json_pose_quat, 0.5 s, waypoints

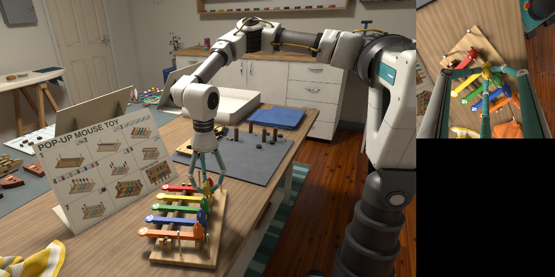R 502 14 100, 1 1 -100, -40 92 1, 18, tips 0 -13 197, 15 9 199, -14 8 199. Base. Camera 313 690 612, 23 -87 -44, -97 -23 -4
{"arm": {"position": [0.502, 0.014, 0.100], "rotation": [0.004, -0.202, 0.979, 0.006], "gripper": 0.018, "thumb": [0.000, -0.013, 0.197], "index": [0.015, 0.009, 0.199], "middle": [-0.014, 0.008, 0.199]}, "base": [0.000, 0.000, 0.000]}

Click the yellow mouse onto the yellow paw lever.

{"arm": {"position": [0.503, 0.012, 0.096], "rotation": [0.004, -0.198, 0.980, 0.020], "gripper": 0.055, "thumb": [0.000, 0.022, 0.182], "index": [-0.036, -0.018, 0.167], "middle": [0.036, -0.020, 0.167]}, "base": [0.001, 0.000, 0.001]}
